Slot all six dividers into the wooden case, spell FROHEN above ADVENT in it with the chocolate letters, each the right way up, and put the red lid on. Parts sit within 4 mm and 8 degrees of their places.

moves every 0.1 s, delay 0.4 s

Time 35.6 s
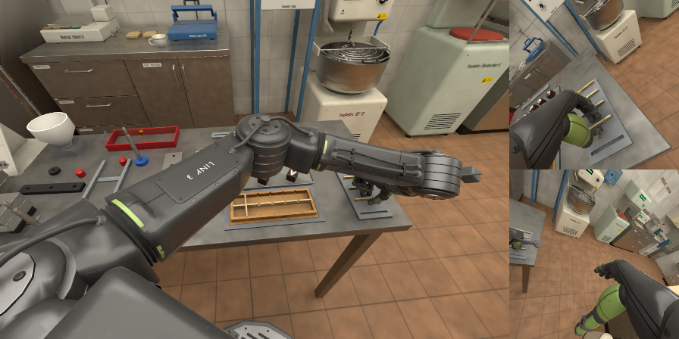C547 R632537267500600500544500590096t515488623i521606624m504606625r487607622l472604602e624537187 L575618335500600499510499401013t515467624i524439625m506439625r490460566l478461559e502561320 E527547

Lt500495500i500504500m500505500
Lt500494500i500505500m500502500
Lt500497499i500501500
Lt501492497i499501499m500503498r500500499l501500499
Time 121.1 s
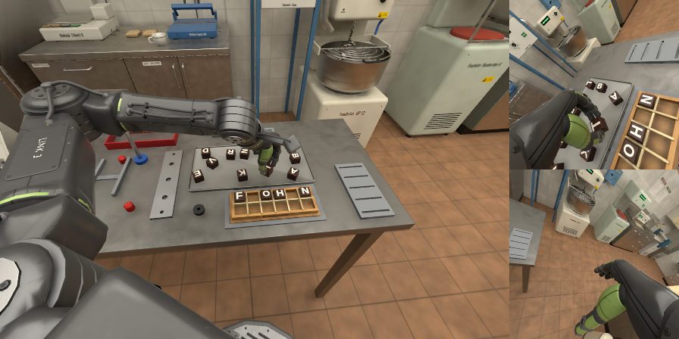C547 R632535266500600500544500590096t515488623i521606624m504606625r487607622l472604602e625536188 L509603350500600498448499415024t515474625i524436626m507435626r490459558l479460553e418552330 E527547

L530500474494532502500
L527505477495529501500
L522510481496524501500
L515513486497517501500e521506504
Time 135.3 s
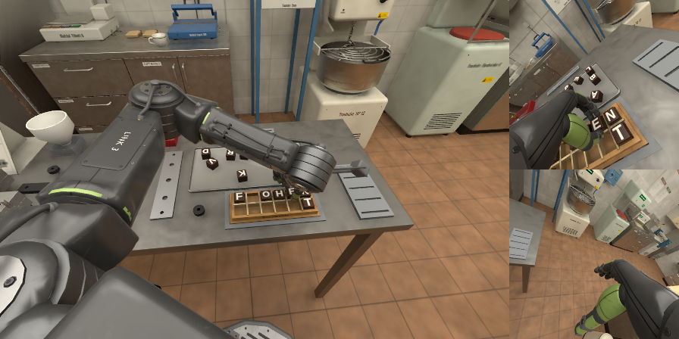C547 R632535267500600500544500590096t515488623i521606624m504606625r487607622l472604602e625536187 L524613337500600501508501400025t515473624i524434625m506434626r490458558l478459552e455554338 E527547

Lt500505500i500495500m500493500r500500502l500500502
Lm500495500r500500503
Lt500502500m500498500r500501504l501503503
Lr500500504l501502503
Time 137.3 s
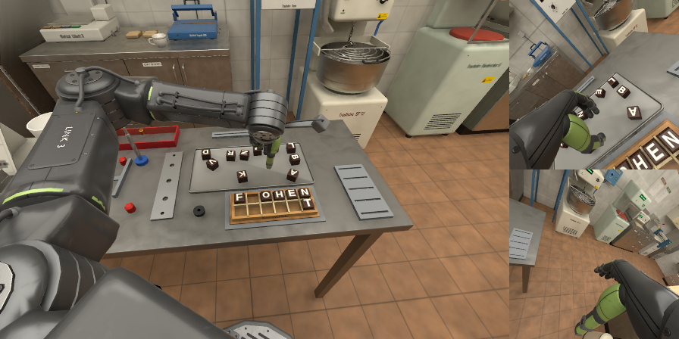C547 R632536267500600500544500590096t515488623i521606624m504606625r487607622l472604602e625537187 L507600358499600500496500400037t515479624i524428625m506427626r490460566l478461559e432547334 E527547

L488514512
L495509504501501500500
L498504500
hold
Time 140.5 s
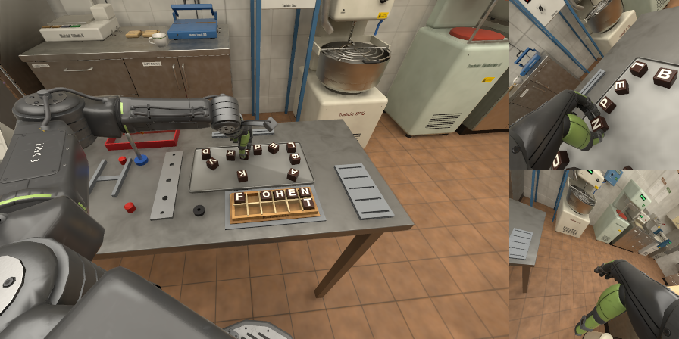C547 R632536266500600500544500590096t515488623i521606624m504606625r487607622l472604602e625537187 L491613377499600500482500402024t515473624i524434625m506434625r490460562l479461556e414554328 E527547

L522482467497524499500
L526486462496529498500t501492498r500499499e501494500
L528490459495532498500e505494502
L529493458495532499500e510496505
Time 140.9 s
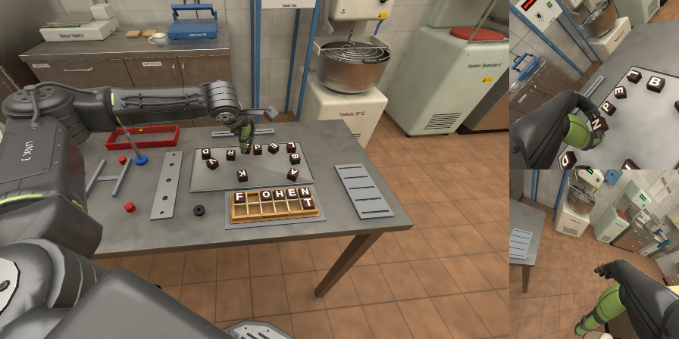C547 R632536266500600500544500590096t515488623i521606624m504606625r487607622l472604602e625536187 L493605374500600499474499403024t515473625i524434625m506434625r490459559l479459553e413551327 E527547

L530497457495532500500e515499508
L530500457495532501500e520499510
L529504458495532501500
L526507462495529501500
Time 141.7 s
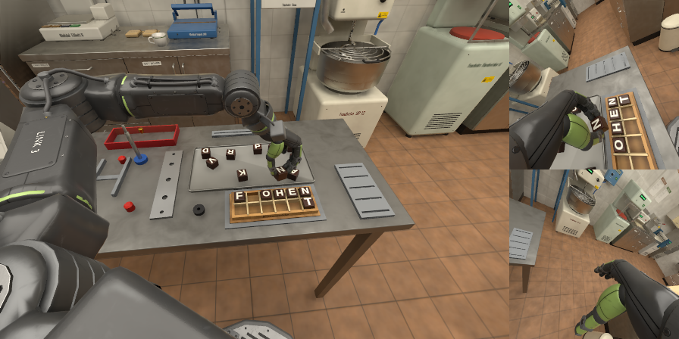C547 R632535267500600500544500590096t515488623i521606624m504606625r487607622l472604602e625536187 L517598340494599487409489461024t515473624i524434625m506434625r490458558l479459552e422548331 E527547

L500506498
L498502500500500499500
hold
L499499499
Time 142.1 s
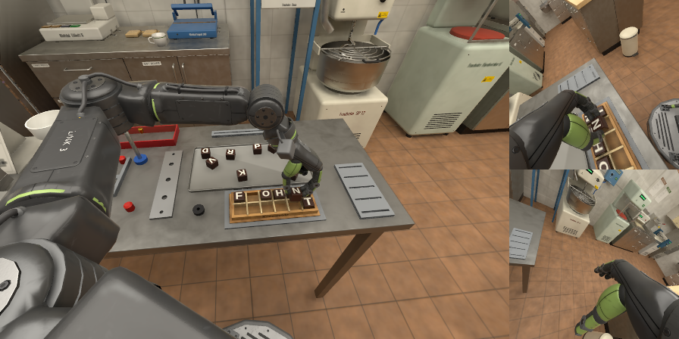C547 R632535266500600500544500590096t515488623i521606624m504606625r487607622l472604602e624536187 L525604329487598484402486490024t515473624i524434625m506434625r490458558l479459552e432551335 E527547

hold
hold
hold
hold
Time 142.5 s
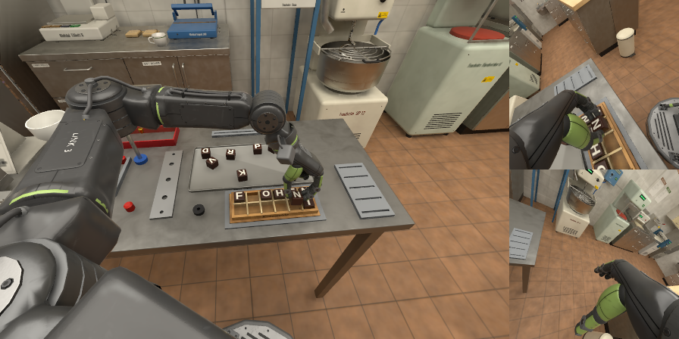C547 R632535266500600500544500590096t515488623i521606624m504606625r487607622l472604602e625536187 L525606328488598484401486491024t515473624i524434625m506434625r490458558l479459552e432552335 E527547

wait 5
L499503500500500501500
L499506499
L499506499
L499505500
L500504502
L501504503501501499500
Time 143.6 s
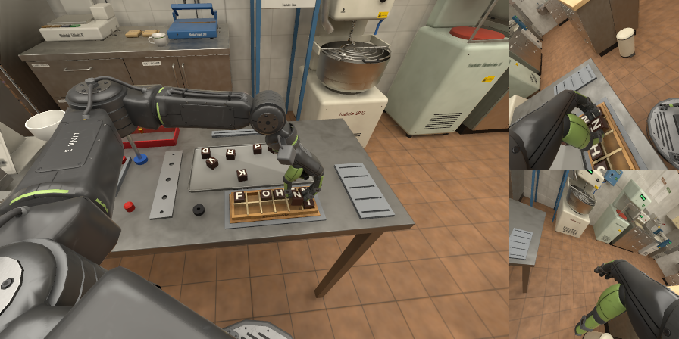C547 R632535266500600500544500590096t515488623i521606624m504606625r487607622l472604602e625536187 L525606328487598484401486491024t515473624i524434625m506434625r490458558l479459552e432552335 E527547

L500503501504501496500
L496503498507500492500
L492503495510499486500
L490504493511499482500e466509487
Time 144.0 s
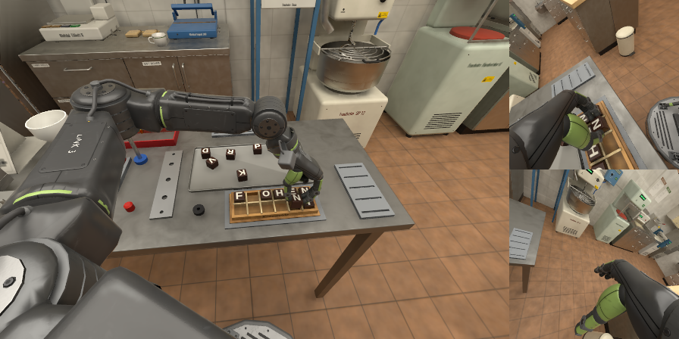C547 R632535266500600500544500590096t515488623i521606624m504606625r487607622l472604602e625536187 L526609329487598484402485491024t515473624i524434625m506434625r490458558l479459552e433554335 E527547

L493502494507500487500
L497501497
hold
hold
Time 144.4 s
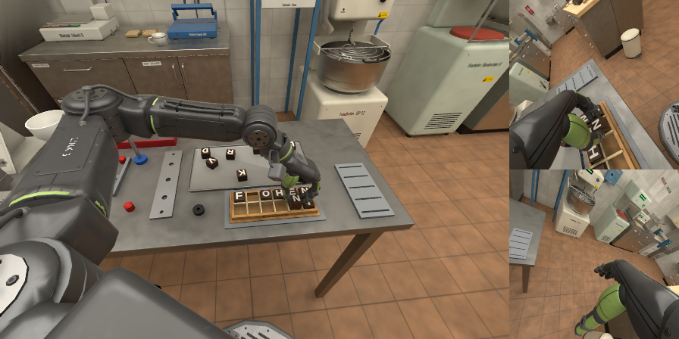C547 R632535266500600500544500590096t515488623i521606624m504606625r487607622l472604602e624536187 L525611329498600494401498490024t515474624i524435625m506435625r490458558l479459552e426556333 E527547

hold
Li500503500
hold
L498498500
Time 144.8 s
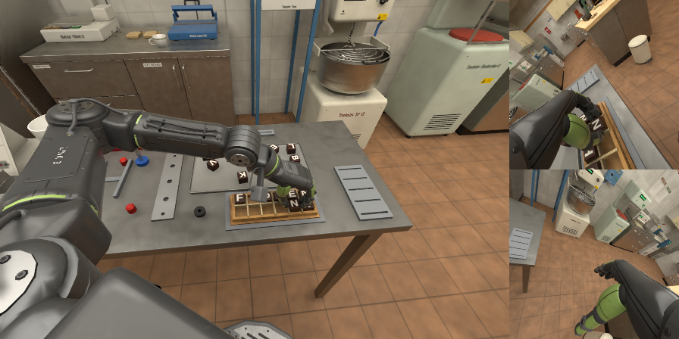C547 R632537267500600500544500590096t515488623i521606624m504606625r487607622l472604602e625537187 L525614328510600500401510490024t515474624i523435625m506435625r490458558l479459552e421560331 E527547

hold
hold
L498499499
hold
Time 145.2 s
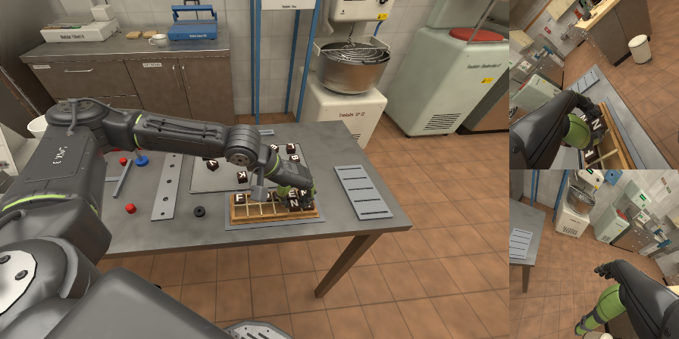C547 R632537266500600500544500590096t515488623i521606624m504606625r487607622l472604602e625537187 L524614328510600501401510490024t515473624i524434626m506434625r490458558l479459552e421559331 E527547

Lt500496499i500502499m500502499
Lt500501500i500501500m500501500
Lt500502500i500498500m500498500
Lt500504500i500495500m500496500
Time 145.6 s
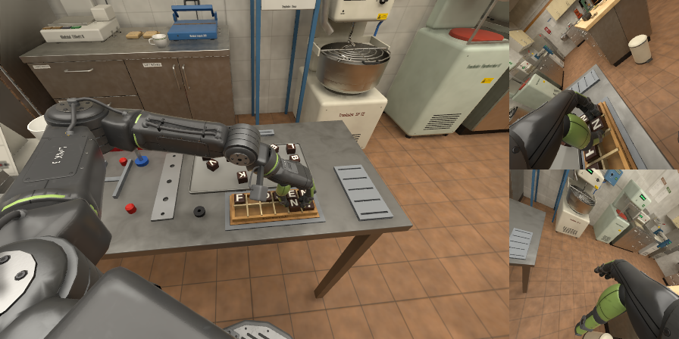C547 R632537267500600500544500590096t515488623i521606624m504606625r487607622l472604602e625537187 L524613328509600501401510490024t515473624i524434626m506434625r490458558l479459552e420559331 E527547

Lt500506500i500492500m500493500r500500502l500500502
Lt500503500i500495500m500495500r500501504l500502503
Li500496500l501502503
Lr500500504l501502503
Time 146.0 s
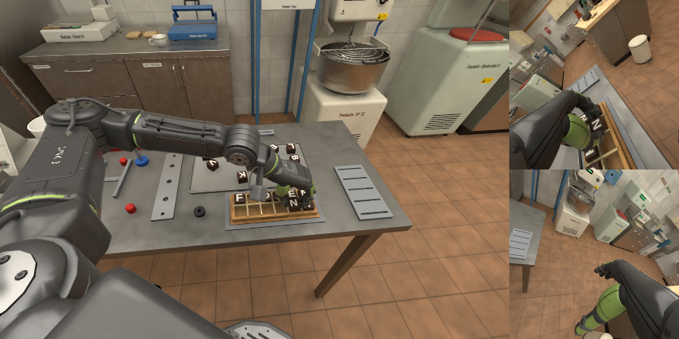C547 R632537267500600500544500590096t515488623i521606624m504606625r487607622l472604602e625537187 L524613328510600501401510490027t515475624i524434626m506434626r490458558l479459552e420559331 E527547

Ll500500502
Li500501500r500500502l500500502
L499498499r500500502
L499495499l500500502
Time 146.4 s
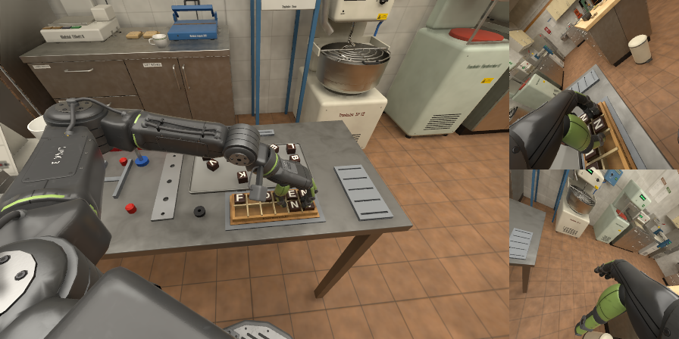C547 R632537267500600500544500590096t515488623i521606624m504606625r487607622l472604602e625537187 L524613328510600501401510490037t515479624i524427626m506427625r490459561l479461555e420559331 E527547

L499490500r500500502
L499485501501501500500r500501501
L498483507501505501500
L496482517500510501500
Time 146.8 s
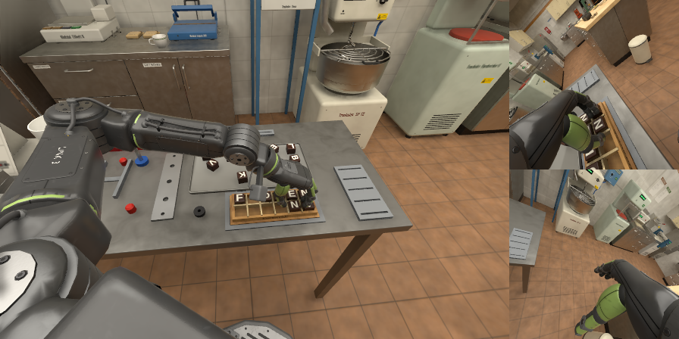C547 R632537267500600500544500590096t515488623i521606624m504606625r487607622l472604602e625537187 L524613328509600500401509490037t515479624i524427626m506428625r490459564l479462558e420559331 E527547

L494483527500516501500
L492486534500521501500
L489489538500525501500
L484491541501530502500
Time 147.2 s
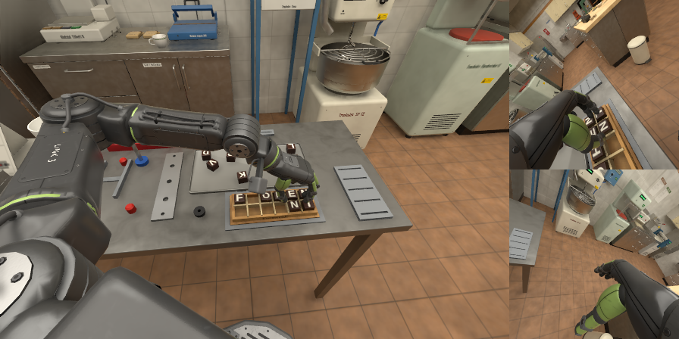C547 R632537267500600500544500590096t515488623i521606624m504606625r487607622l472604602e625537187 L524608329509600501401509494037t515479624i524428626m506427625r490460566l479461559e420557331 E527547

L480492542501534502500
L476495541501536501500
L471497538502536501500
L466499534502536502500
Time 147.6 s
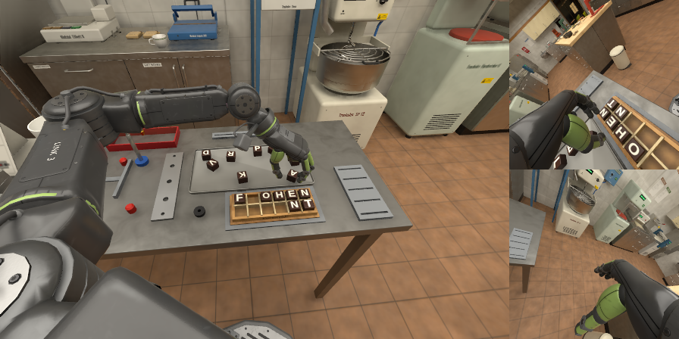C547 R632537267500600500544500590096t515488623i521606624m504606625r487607622l472604602e625537187 L521602343507600498403507523037t515479624i524428626m506427625r490460566l479461559e423556332 E527547

L462501530503536502500
L458504526503535502500
L455507522503534502500e525491503
Re500500500 L457510517502531502500e517483501
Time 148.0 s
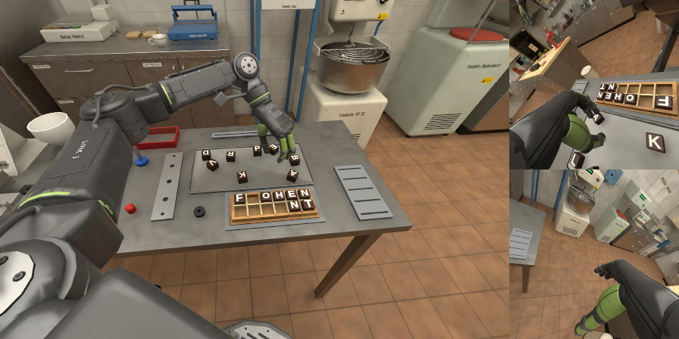C547 R632537266500600500544500590096t515488623i521606624m504606625r487607622l472604602e625537186 L510600360504600497427505569037t515479624i524428626m506427625r490460566l479461559e436558336 E527547

L460510513503526502500e510480501
L468512508502520501500e503488499
L477513505501513501500
L487510502501507501500
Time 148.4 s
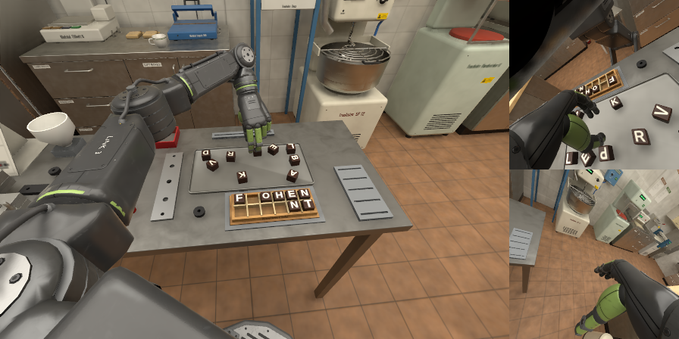C547 R632537266500600500544500590096t515488623i521606624m504606625r487607622l472604602e625537186 L493602372502600498471503596037t515479624i524428626m506427625r490460566l479461559e448556337 E527547

L495506500
hold
L499500499
hold
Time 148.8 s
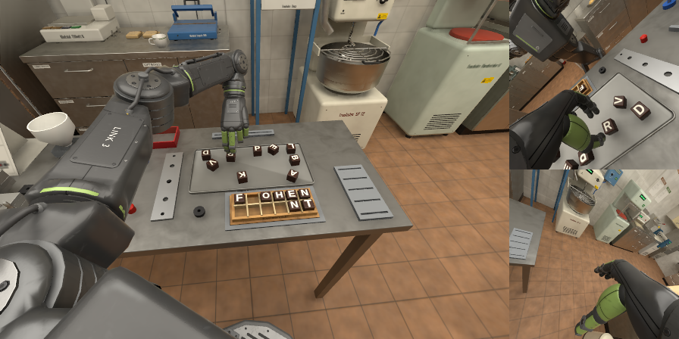C547 R632537266500600500544500590096t515488623i521606624m504606625r487607622l472604602e625537186 L480607376501600499501501600037t515479624i524428626m506427625r490460566l479461559e450551337 E527547

hold
hold
hold
L499500499
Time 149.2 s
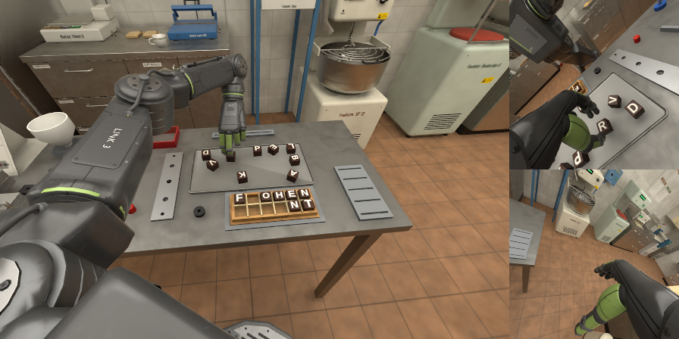C547 R632537266500600500544500590096t515488623i521606624m504606625r487607622l472604602e625537186 L479609376500600500504500600037t515479624i524428626m506427625r490460566l479461559e450551337 E527547

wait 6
L500503499500501500500
L500506499500502500500
L500510498
L499511498
L499511499
